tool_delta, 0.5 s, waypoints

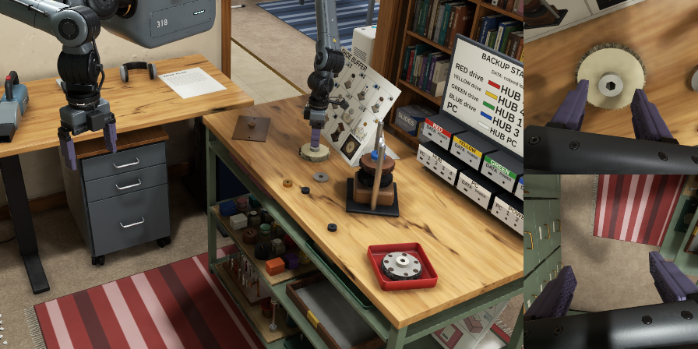R -353 705 1162, 0 100 0, 67 0 74, 94. L 219 1033 1849, 0 100 0, -12 0 -99, 56. Base. Camera 1099, 2 54 84, 100 -3 0

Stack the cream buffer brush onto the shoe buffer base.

R500500500 L500500528500500503500 B500500500
